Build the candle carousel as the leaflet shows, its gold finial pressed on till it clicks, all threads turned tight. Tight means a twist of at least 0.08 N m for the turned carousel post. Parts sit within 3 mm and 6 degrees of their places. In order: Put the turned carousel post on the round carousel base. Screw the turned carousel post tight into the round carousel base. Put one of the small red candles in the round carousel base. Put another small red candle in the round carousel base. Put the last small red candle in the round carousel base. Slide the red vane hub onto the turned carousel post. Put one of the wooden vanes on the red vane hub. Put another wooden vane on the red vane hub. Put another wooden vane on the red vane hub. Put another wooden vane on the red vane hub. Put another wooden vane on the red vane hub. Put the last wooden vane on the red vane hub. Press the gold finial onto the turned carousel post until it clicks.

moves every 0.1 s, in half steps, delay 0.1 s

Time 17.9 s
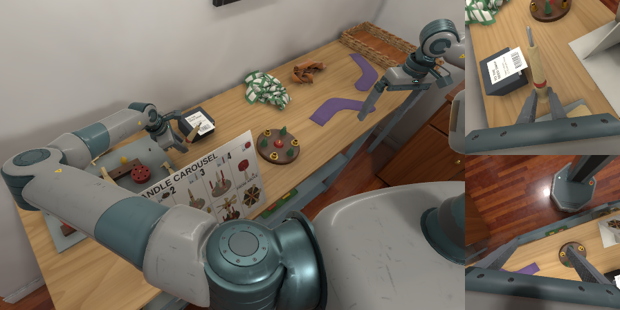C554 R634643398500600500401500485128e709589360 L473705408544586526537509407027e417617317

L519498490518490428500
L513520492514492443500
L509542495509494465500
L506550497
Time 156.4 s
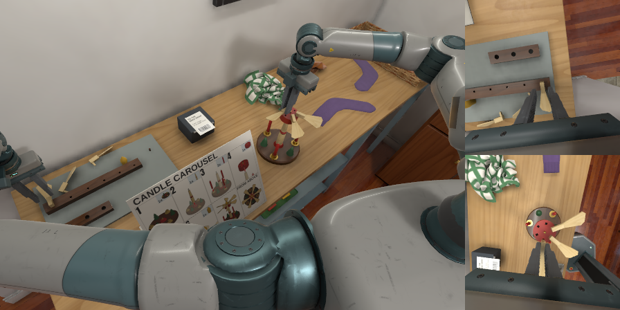C554 R564662420500600500561500420011e646587394 L365703351505600499420504440030e405608282

R502524498 L504540497
R502516500 L504538497
R502508498 L504534497
L504522497
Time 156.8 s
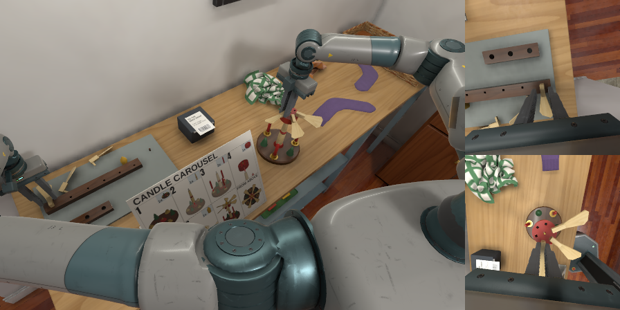C554 R564666420499600501559501419011e646590394 L366709351505600498420503440030e405610285

hold
hold
L502498498500500500470
hold
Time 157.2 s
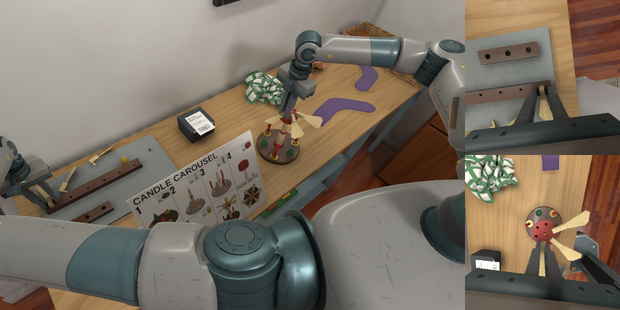C554 R564666420499600501558502419011e646590394 L366712351505600498420503440030e406611285

hold
hold
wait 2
R502506498
R502512498500500500510
